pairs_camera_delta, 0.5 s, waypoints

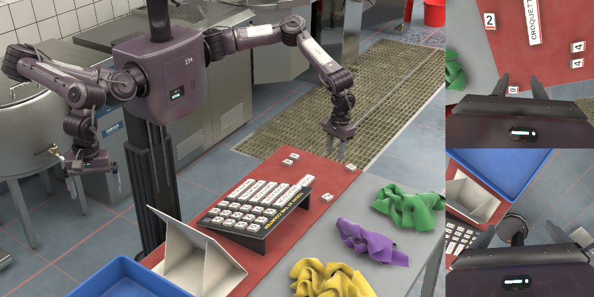R -347 118 1410, 6 84 53, -99 10 -5, 110. L 411 14 1886, -3 88 47, -58 -40 71, 46. Base. Camera 1145, -6 -85 -53

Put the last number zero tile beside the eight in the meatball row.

R: position x=+0 y=+0 z=+0 | L: position x=+76 y=+24 z=+55 rotation rx=-0.9 ry=-1.7 rz=+0.3 | base forward=+0 left=+0 turn_left=+0.0
